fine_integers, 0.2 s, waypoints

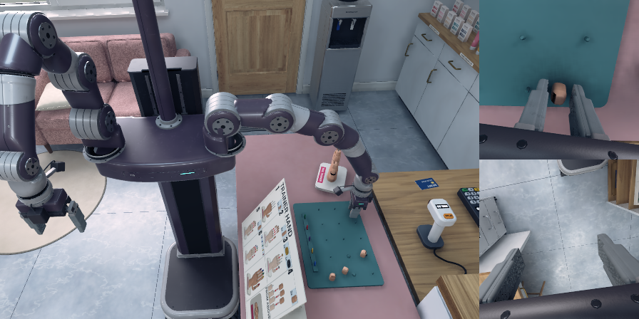R 342 -230 409, 0 0 -100, 0 100 0, 94. L 73 675 31, 0 -1 -100, -99 17 0, 30. Base. Camera 834 220 1105, -71 1 -70, 4 100 -3
34187,-23040,40903,-2,-31401,9,9400,7282,67470,3145,20212,-23984,118,2951,0,0,0

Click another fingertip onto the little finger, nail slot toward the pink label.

34179,-23024,40910,0,-31403,-4,9400,7294,67550,3129,20257,-24039,80,0,-1,5,0
